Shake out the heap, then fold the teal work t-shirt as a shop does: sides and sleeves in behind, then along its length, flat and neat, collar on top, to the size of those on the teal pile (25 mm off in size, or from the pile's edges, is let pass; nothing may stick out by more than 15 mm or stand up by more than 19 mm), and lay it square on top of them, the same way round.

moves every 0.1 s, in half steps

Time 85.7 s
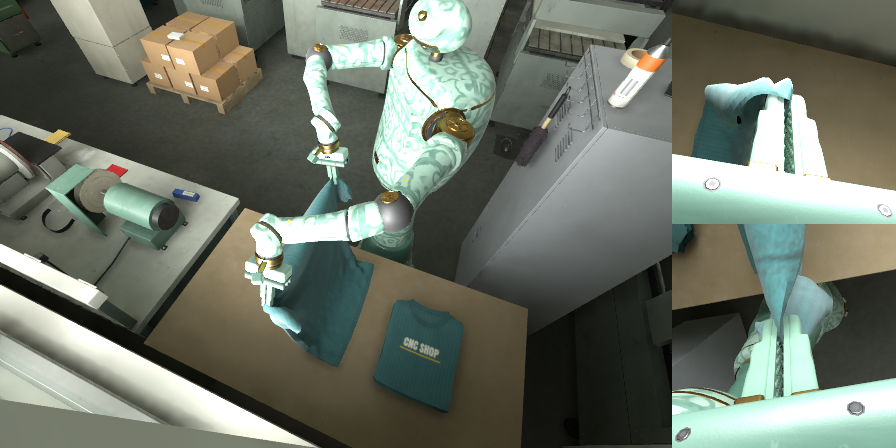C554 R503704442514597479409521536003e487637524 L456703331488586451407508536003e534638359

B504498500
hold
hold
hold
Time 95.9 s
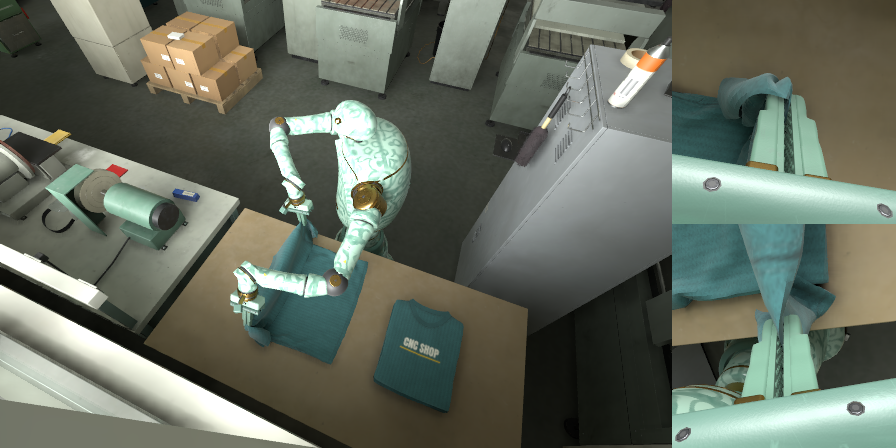C554 R470786455514597479409521536003e442717534 L424785344488587451407508536003e504743366

hold
hold
hold
hold
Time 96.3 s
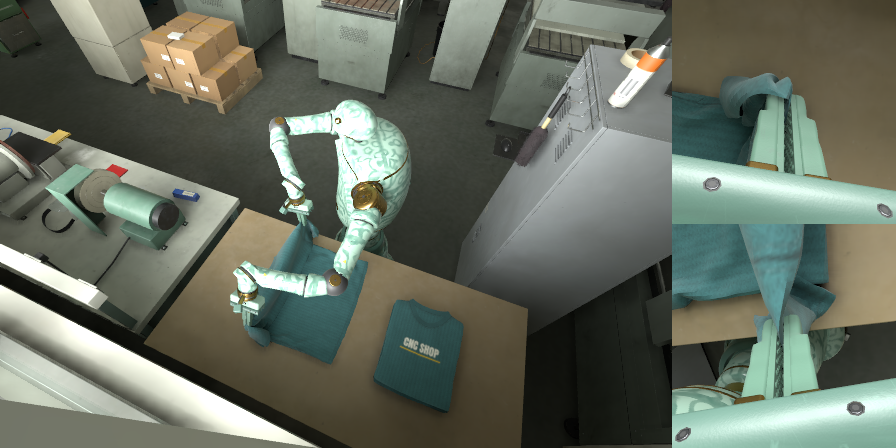C554 R470786455514597479409521536003e443717534 L424786344489587451407508536003e504743366

hold
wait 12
B501499500
B504498500
B508496500
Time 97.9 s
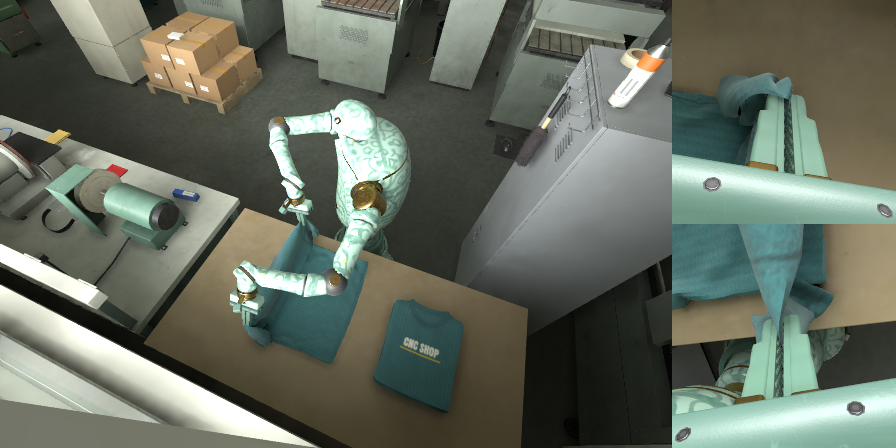C554 R469786455514597479409521536003e442717535 L423785344488587451407508536003e503743366

B512493500
B515492500
B517491500
B520489500
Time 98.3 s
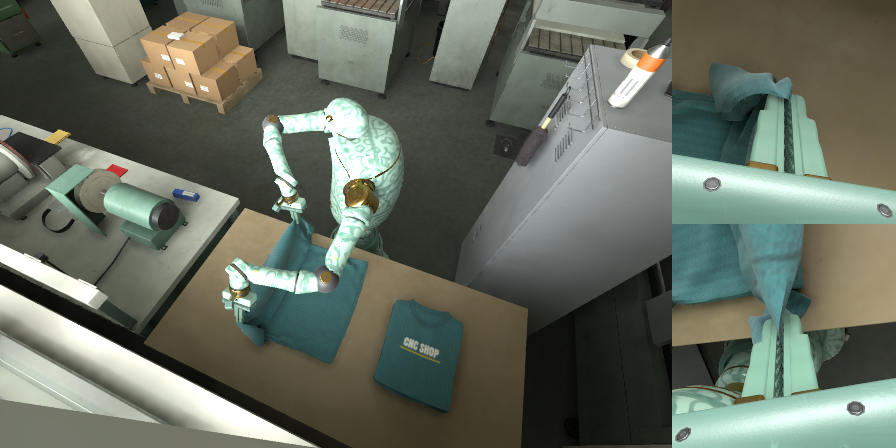C554 R461786458514597479409521536003e435717537 L416786347488587451407508536003e496743368

B522487500
B523487500
B525486500
B525486500
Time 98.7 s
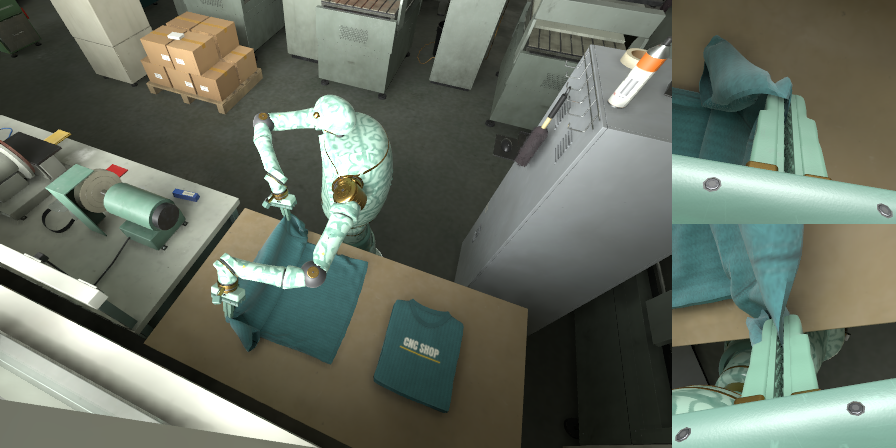C554 R452786462514597479409521536003e424717541 L406786351489587451407508536003e485743373

B525486500
B524487499
B522488499
B520489500
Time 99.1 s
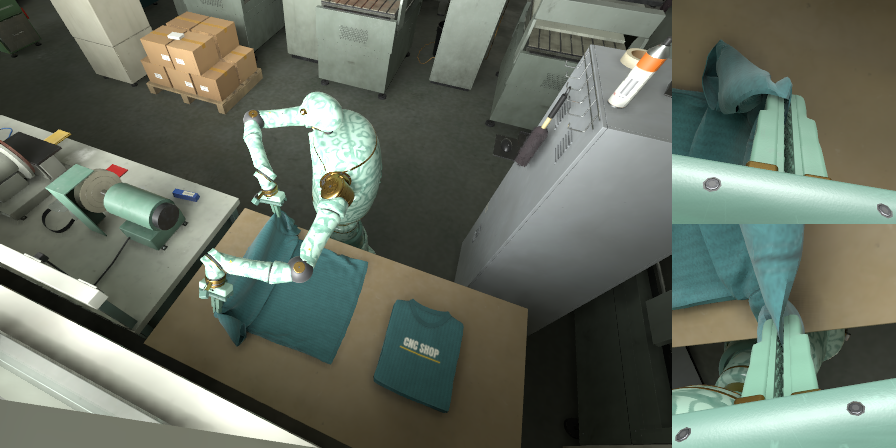C554 R439786466514597479409521536003e413717546 L393786356489587451407508536003e474743377

B517490500
B514492500
B512494500
B508496500
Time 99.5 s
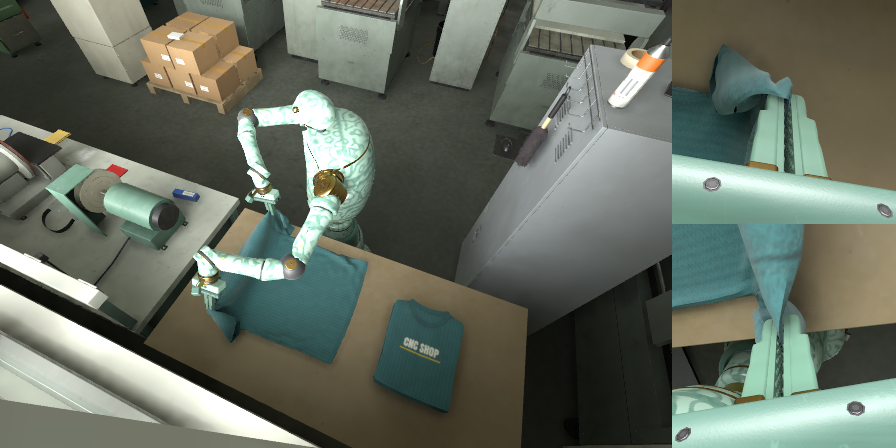C554 R433786469514597479409521536003e406717548 L388786358488587451407508536003e467743380

B504498500
hold
hold
hold
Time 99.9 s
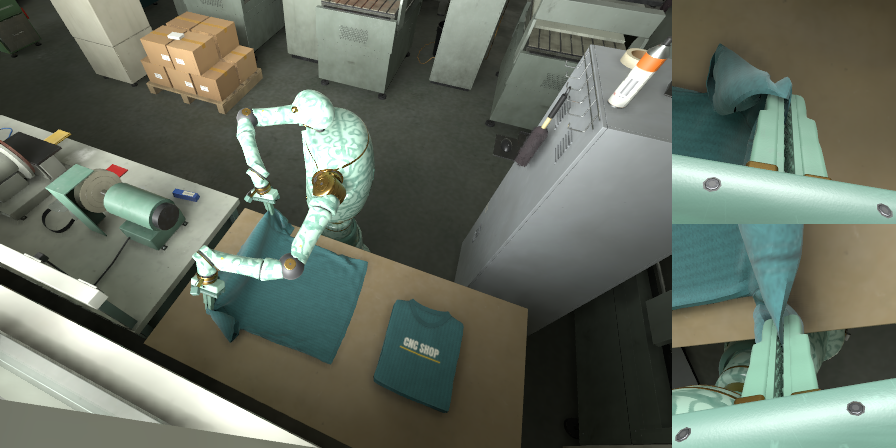C554 R432786469514597479409521536003e405717549 L387786358488587451407508536003e466743380

hold
hold
hold
hold
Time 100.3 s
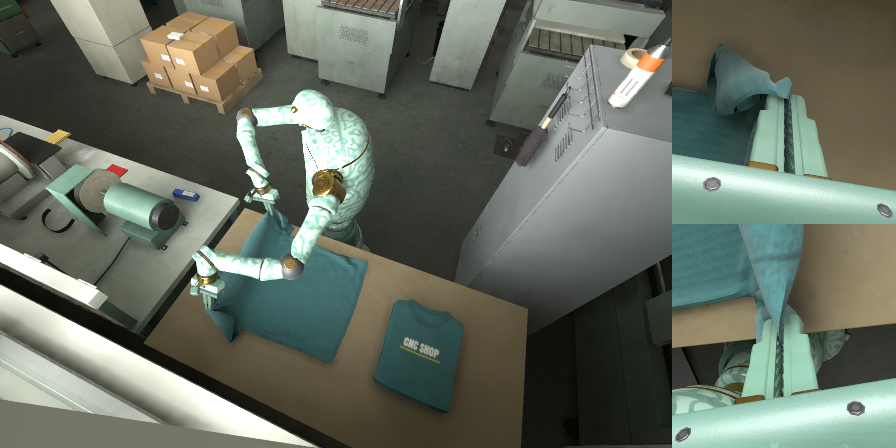C554 R432786469514597479409521536003e405717549 L387786358488587451407508536003e466743380

hold
hold
hold
hold
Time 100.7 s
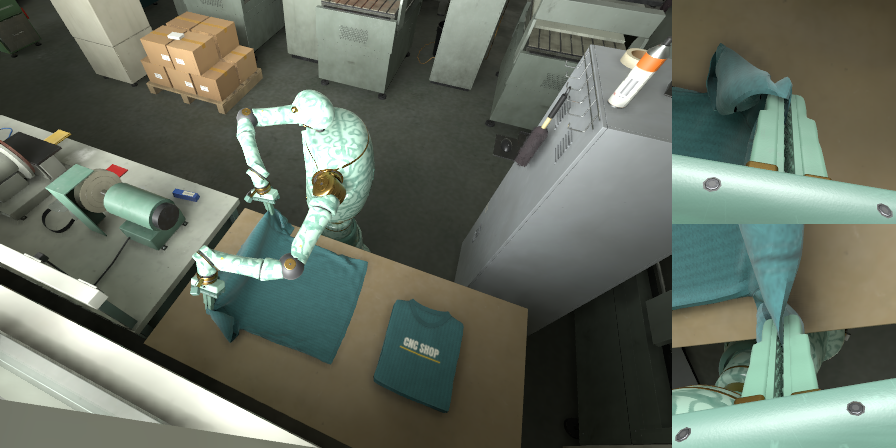C554 R432786469514597479409521536003e405717549 L387786358488587451407508536003e466743380

hold
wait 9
R497502503 L497500503
R493506504501500499500 L493504504
R483512509501500496500 L483512506499500501500
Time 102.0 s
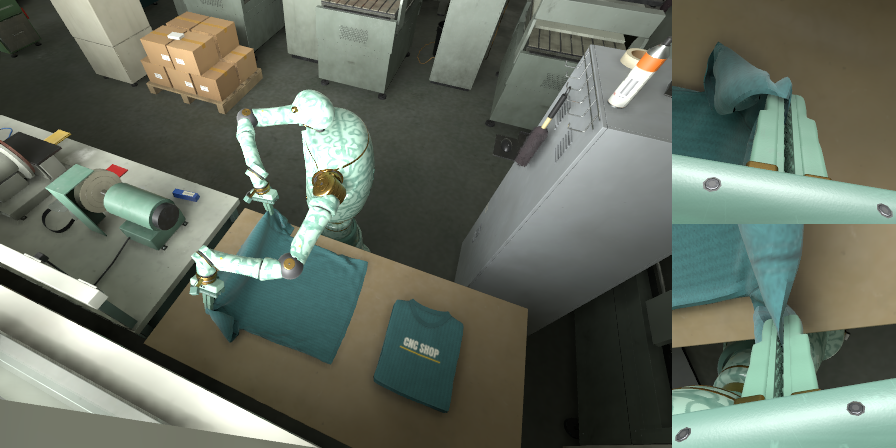C554 R431787470515597480409522536003e405718549 L385786359488587451407508536003e465744380

R476516511501500496500 L475518509497500503500
R471522514501498496500 L472522512496502504500
R468526517503498494500 L468526514496502504500
R467528515503500494500 L468528514
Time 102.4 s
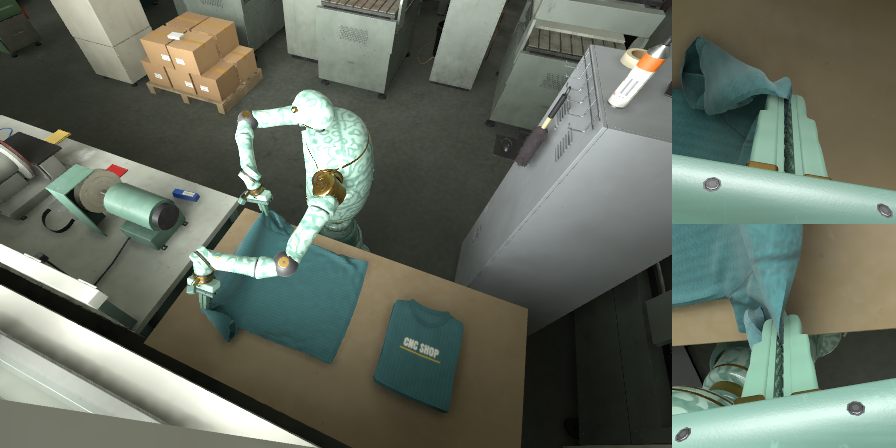C554 R424792472519596481410525535003e404723553 L379792362486585450407506536003e460747384

R467530515503500494500 L468528514497500503500
R468528517503500494500 L469530512496500504500
R468528517503498494500 L469530512496502504500
R469530515503498494500 L468530514497502506500
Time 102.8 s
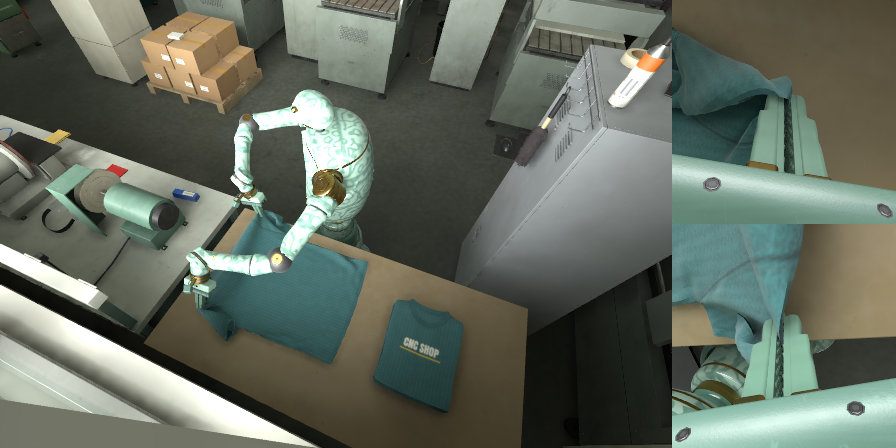C554 R417799476524596483411529535003e404729555 L371799364484584448407505536003e454750389

R469530515503500494500 L468530514497502506500
R471532514504500493500 L471530514497502506500
R471532514504500493500 L472530512500502506500
R475530512503500494500 L473530511500502506500
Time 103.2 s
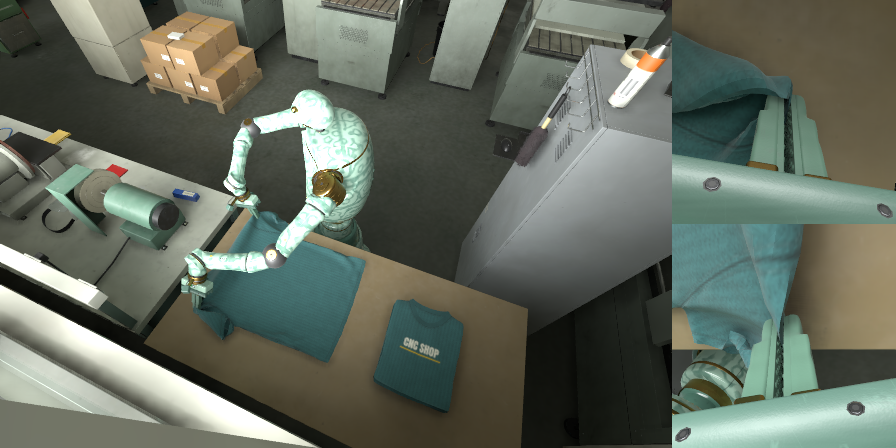C554 R410806478530594486412533535003e404735556 L364806367481583448407502537003e449752395

R479524511501500496500 L478524509499502504500
R485516508503498497500 L485516508497502503500
R493510504 L492510506
R499504501
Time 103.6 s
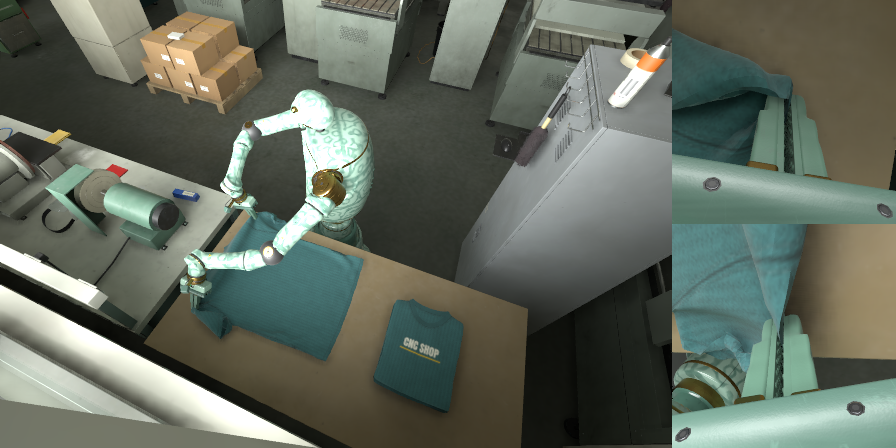C554 R407810480532594487413534535003e405738555 L361809368479582447407501538003e446753399

L500500500
hold
hold
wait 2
R499502501500500497500 L500504500
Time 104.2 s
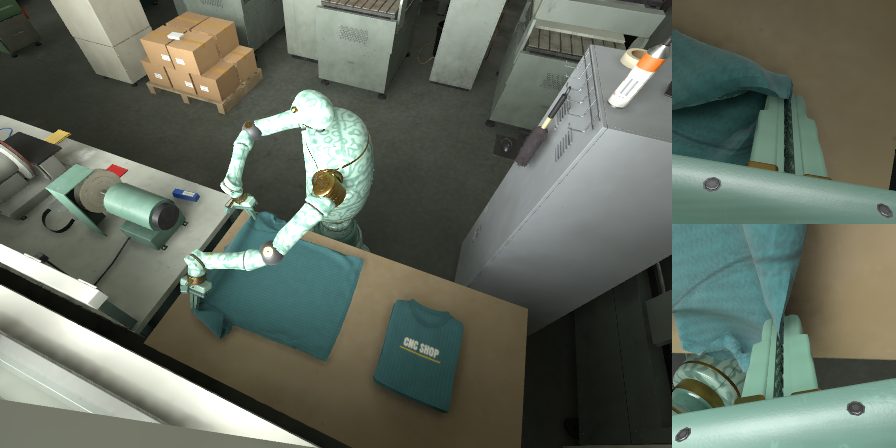C554 R407810480532594487413534535003e405738555 L361809368479582447407500538003e445753399

R499508501498500496500 L499508501
R499516501497500494500 L497516503499500499500
R497522503497502494500 L497522503498498496500
R497524503498500493500 L497524503498498496500
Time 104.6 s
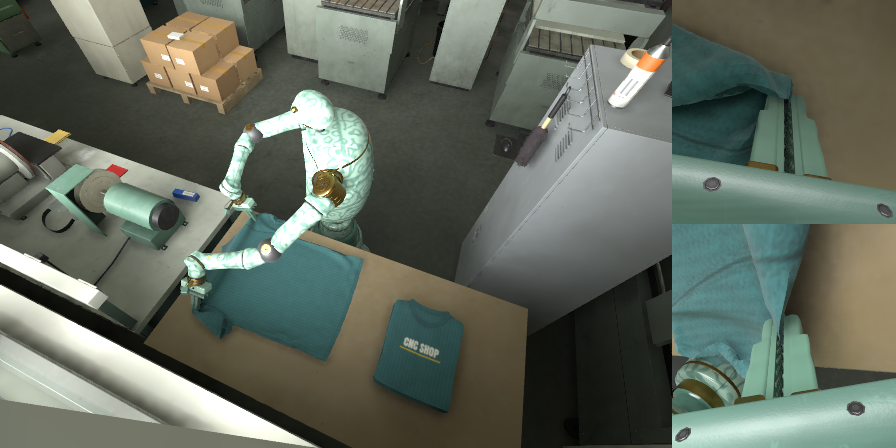C554 R406814480536592486414538535003e406741555 L360814369481582446407503537003e443754402

R494522503498500493500 L497522503498500496500
R499516501497500494500 L499516501497500497500
R499512501497500497532 L499510501499498499532
hold
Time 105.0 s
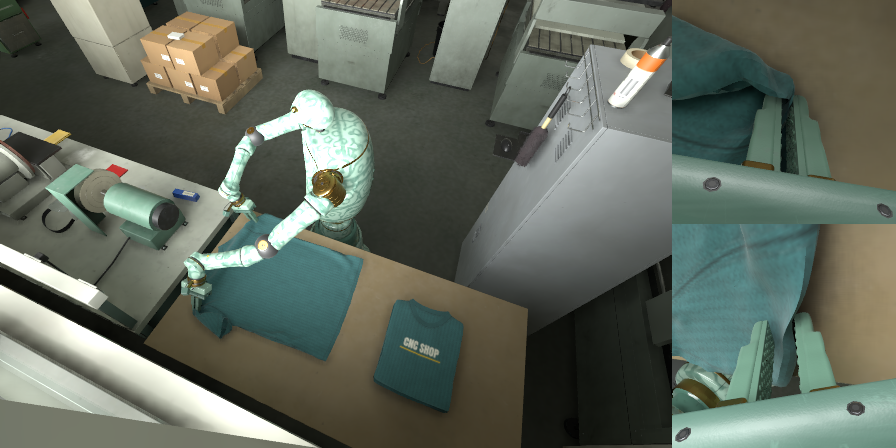C554 R406817480539591484416542534032e407745554 L360817369483582445407505536021e440755407

L500500500
hold
hold
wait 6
R499492501 L499490501
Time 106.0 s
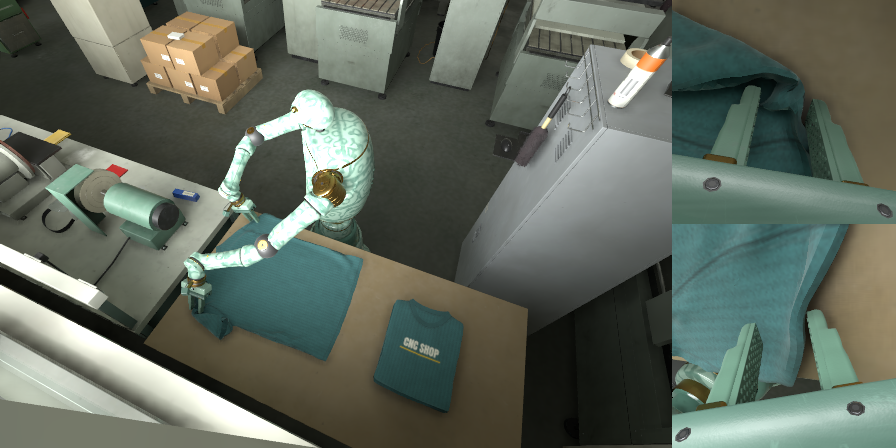C554 R406817480539591484416542534035e407745554 L360817369483582445407505536035e440755407

R497482503 L495478506
R492468506 L490460510
R486456506 L488446513
R483446506 L493436516501498501500
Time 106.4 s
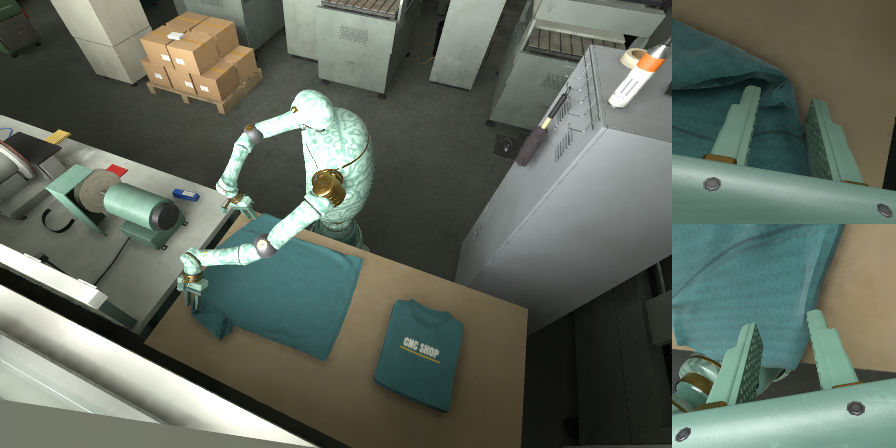C554 R404811481539591484416542534035e406742556 L358809371483582445407505536035e439752406

R485440508 L499432518504494501500
R488440510503504503500 L509434525510488504500
R491442513507508507500 L518438530514480508500
R495442520507512510500e491442524 L528442534516476509500e516490474
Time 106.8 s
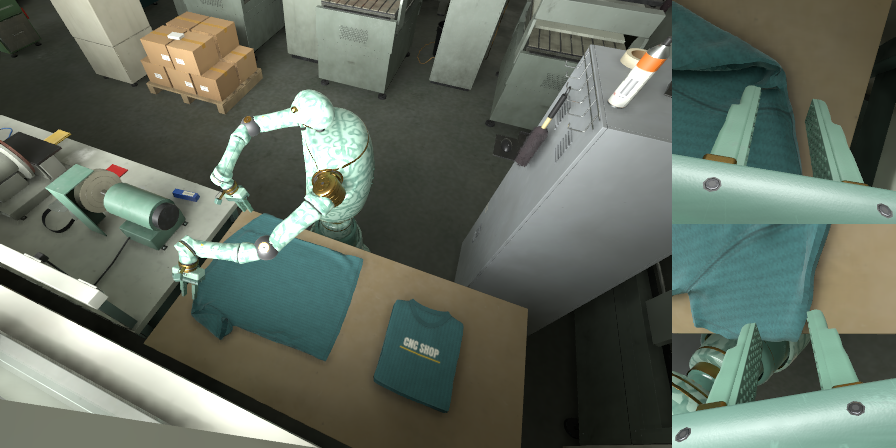C554 R401800483537592485416540536035e404733559 L359796375484584448404500530035e441750401

R500442530509512511500 L534444540517476508500
R504440539509512511500 L540446545517476508500
R506442546509512511500 L544450547517476508500
R509446552509512511500 L545454545517476508500
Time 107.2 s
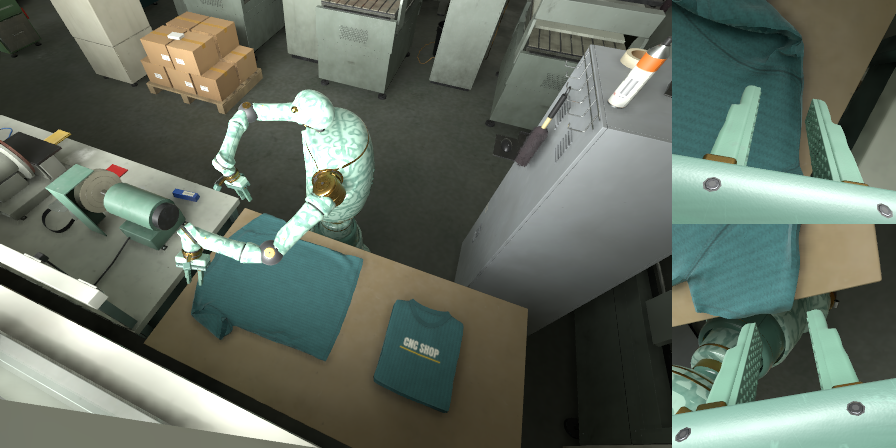C554 R400785491526596488417529548035e402719568 L368783386486590458401489510035e446749396

R512448552509512511500 L546458548517476508500
R513454553509510511500 L544466547517476508500
R513460556510510510500 L545470542517474508503
R513468556510512510500 L545474539516472504500
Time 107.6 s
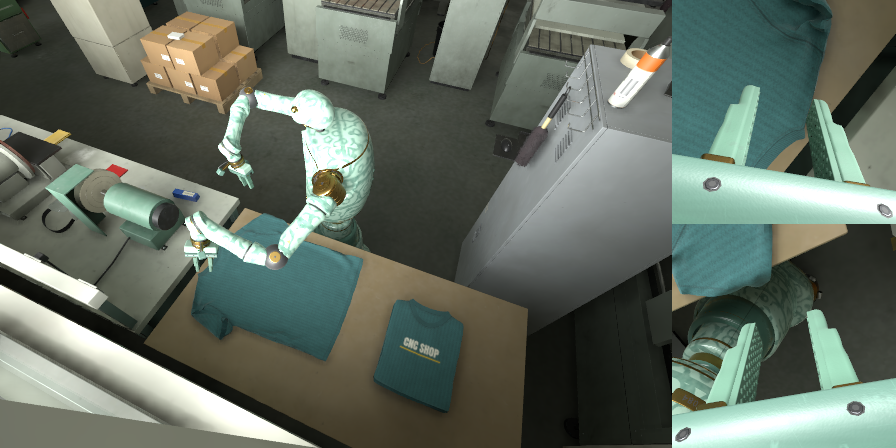C554 R403775503516598492419518556035e404708578 L378776395486593467402482490038e451747390

R512474555509514508503 L547478538514472499500e515456473
R512478552506514505500 L547480538513472498500
R513482553504514504505 L549480538514470499500
R516482556503516503500 L551480536514470499500
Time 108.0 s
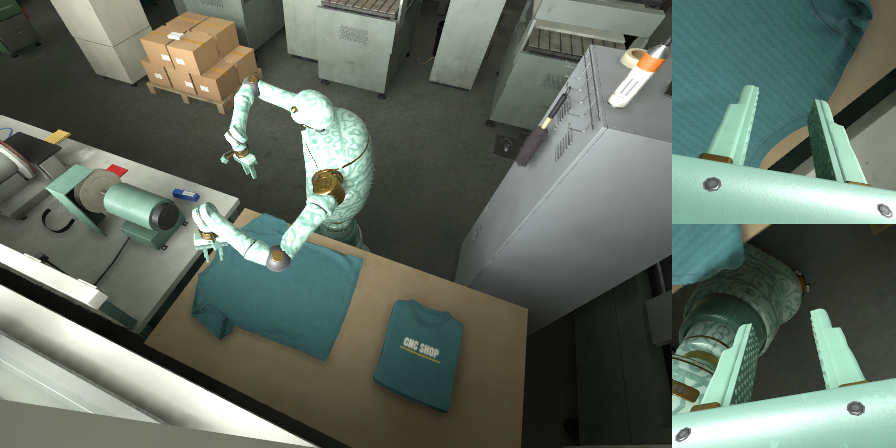C554 R405771513511599495424512564040e408702589 L387772402491596473406483471038e455738384

R516482556503516503500 L552480535514472499505
R518484557504514504500 L555482535514472499500
R519486559504514504504 L555484535513472498500
R518486560503516503500 L556486533513472498500
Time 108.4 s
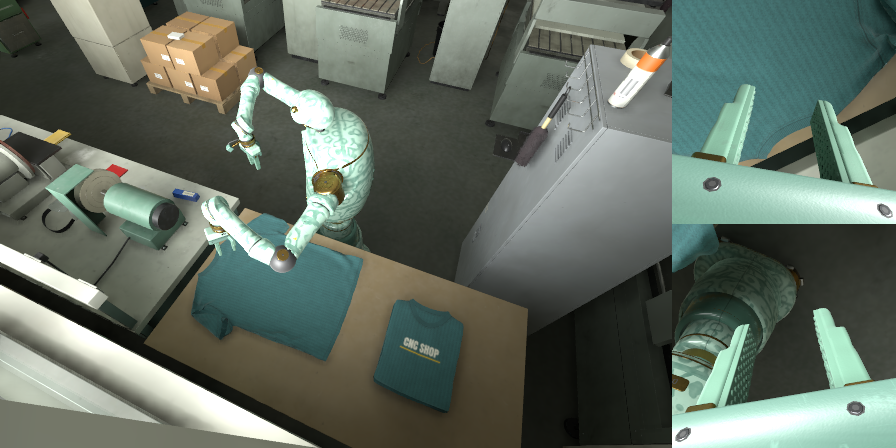C554 R409767527506600496433507574044e414698601 L400767410496598481416487448043e460731380

R518488563503516503500 L558486532514470499503
R521490566506514503500 L559488530514470499500
R522490567506514503504 L561490532513472498500
R522492567503516503500 L562492530513472498500
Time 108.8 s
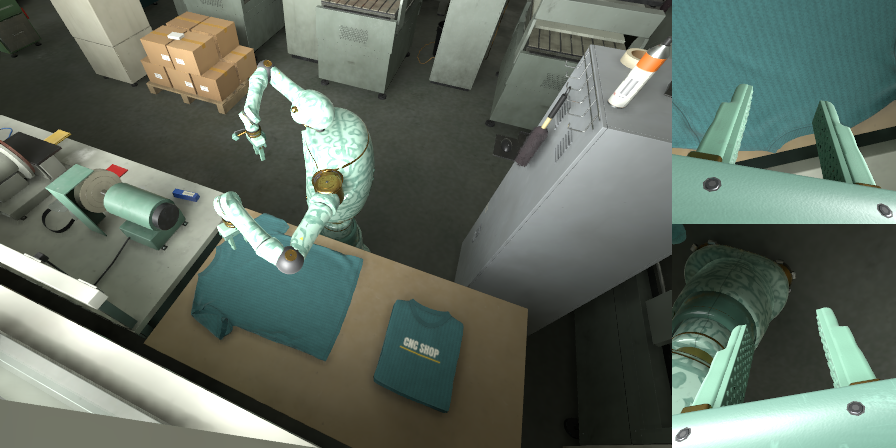C554 R413765540504600497441504580048e423696614 L411765416498599489427491432046e468726376

R521494569503516503500 L562492530513472501504
R521496563504514504500 L556494528511474500500
R519498556504510504500 L550496522510478498500
R513498539504508501500 L536498514507484498500
